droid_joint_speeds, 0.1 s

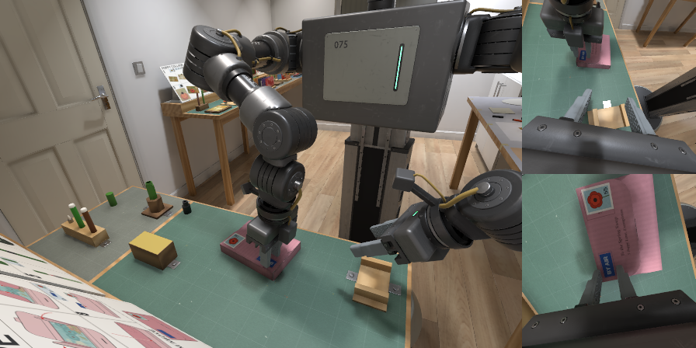R joints 95 -4 -119 82 -70 9 88, 511 -47 847, -1 -15 -99, -100 2 1, 27. L joints 99 44 -124 113 -21 22 -120, 448 132 926, -15 -72 -67, -98 20 0, 60. Torso joints 728. Camera 839 213 1265, -69 -56 -46, -59 80 -8

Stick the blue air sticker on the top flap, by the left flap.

[-0.05, 0.34, 0.13, 0.30, 0.27, -0.23, -0.01, 1.00, 0.00, 0.00, 0.00, 0.00, 0.00, 0.00, 0.00, 0.45, 0.000]
